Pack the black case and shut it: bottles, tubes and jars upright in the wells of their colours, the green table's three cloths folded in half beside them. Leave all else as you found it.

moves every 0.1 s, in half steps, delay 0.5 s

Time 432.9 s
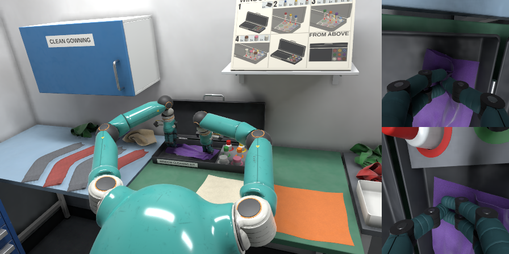C524 R509669551515588544471547417000t500496644i512503646m488502646e551620469 L464662559504599511533488594000t500505642i512493644m488493645e403620508

L498510499
L500506500e500496500
Le499492497
L501502498
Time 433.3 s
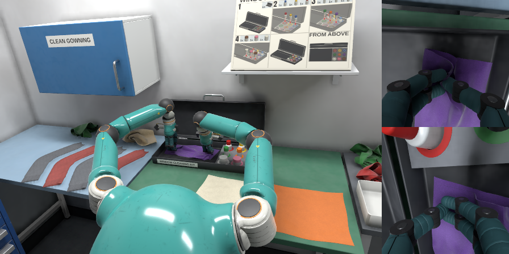C524 R509669551515588544471547417000t500496644i512503646m488502646e551620469 L464666556503600508533491594000t500505642i512493644m488493645e403621508

L499502497
L498502495
L497502492
L497502492
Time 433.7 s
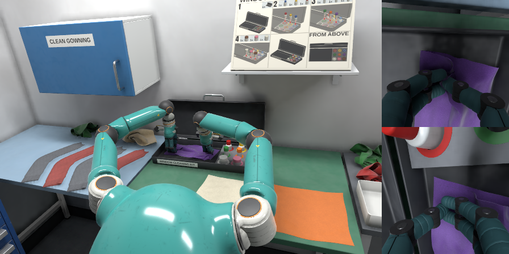C524 R509669551515588544471547417000t500496644i512503646m488502646e551620469 L464668556503600509533491594000t500505642i512493644m488493645e402621508

L497502492
L497502492
L497502492
L498502490
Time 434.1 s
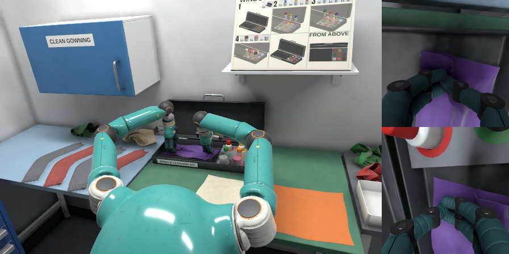C524 R509669551515588544471547417000t500496644i512503646m488502646e551620469 L464668555503600509533491594000t500505642i512493644m488494645e401621508

L497502492
L498502495
hold
hold
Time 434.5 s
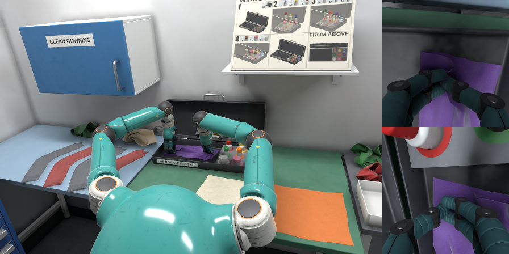C524 R509669551515588544471547417000t500496644i512503646m488502646e551621469 L463668554503600509533491594000t500505642i512493644m488494645e400621507

hold
hold
hold
hold
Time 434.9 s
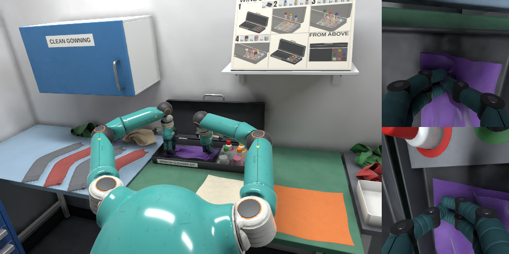C524 R509669551515588544471547417000t500496644i512503646m488502646e551621469 L463668552503600509533491594000t500505642i512493644m488494645e398621507

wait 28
L500498500
L501494498
L501486498
L501480498
L502478496
L500480496
L502480496
L502478496
L504478495
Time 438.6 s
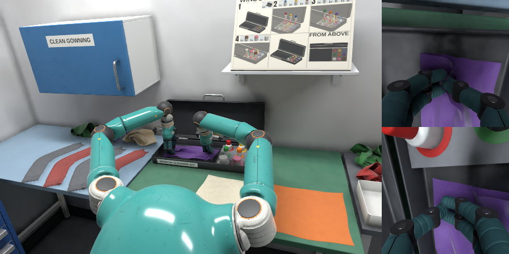C524 R509669551515588544471547417000t500496644i512503646m488502646e551621469 L463667552503600508533491594000t500505642i512493644m488494645e399620507

L504480495
L505480493
L505480493
L506480496
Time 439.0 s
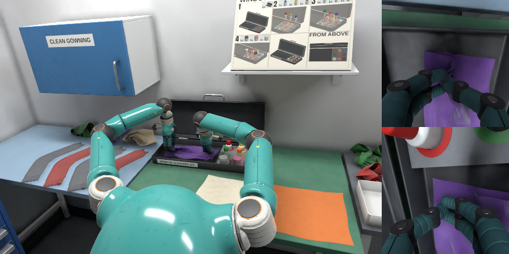C524 R509669551515588544471547417000t500496644i512503646m488502646e551620469 L463662551503600508533491594000t500505642i512493644m488494645e399618506

L506480496
L506480496
L507480499
L506482500503500499500
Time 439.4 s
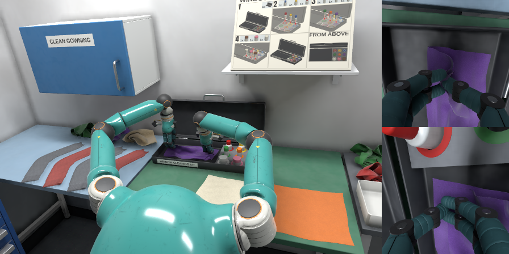C524 R509669551515588544471547417000t500496644i512503646m488502646e551620469 L464657550503600509533491594000t500505642i512493644m488494645e400616506

L504488500
L502492501
L502496501
hold
